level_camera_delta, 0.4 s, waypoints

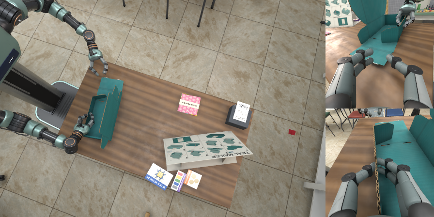R -452 1286 279, 20 54 82, 97 1 -24, 0, tips 0 -13 144, 12 0 144, -12 1 145. L -402 1268 554, 28 30 -91, -96 15 -25, 29, tips 0 24 145, 12 -22 146, -12 -22 146. Base. Camera 1327, 0 97 24, 100 1 0

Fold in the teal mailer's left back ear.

R498508501504500500500t500527484i500481489m500478486 L586500434499501527519t500510500i500489500m500489500 B500500500
